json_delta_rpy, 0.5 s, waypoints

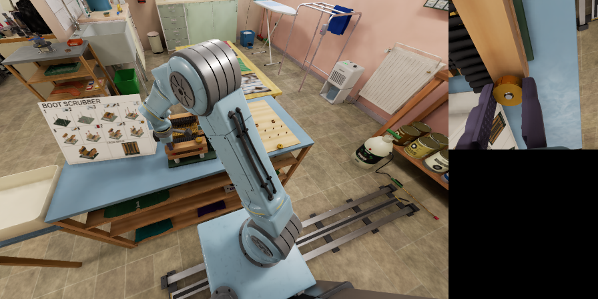R 490 241 145, 0 0 -100, -100 9 0, 27. Base. Head -19 52. Camera 11 160 665, 59 -20 -78, -32 -95 0

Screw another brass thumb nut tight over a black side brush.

{"arm": {"position": {"x": 9.3, "y": 10.5, "z": -0.1}, "rotation": {"roll": 0.1, "pitch": 0.0, "yaw": -61.6}, "grip": 0.00}, "base": {"forward": 0.0, "left": 0.2, "turn_left": 0.0}}
